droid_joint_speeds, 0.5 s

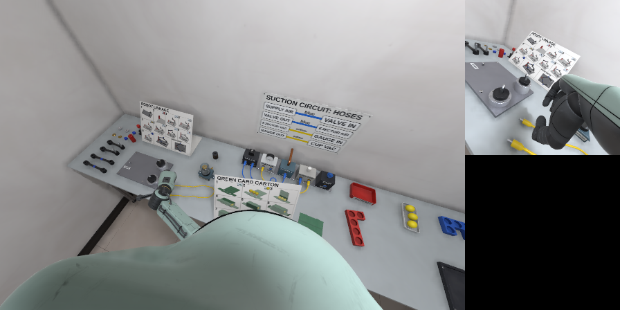R joints -70 8 82 -38 -53 67, 369 524 112, 14 26 -96, 93 31 22, 14, tips 22 33 129, 23 80 131, 8 53 89, -13 49 80. Torso joints 843. Base. Head 20 55. Camera 98 25 993, 54 20 -82, 35 -94 0

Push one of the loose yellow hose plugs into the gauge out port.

[0.11, 0.26, -0.62, -0.04, 0.19, 0.10, 0.88, 0.000, 0.000, 0.000, 0.000, 0.000, 0.000, 0.000, 0.000, 0.000, 0.000, 0.000, 0.000, 0.000, 0.000, 0.000, 0.000, 0.00, 0.00]
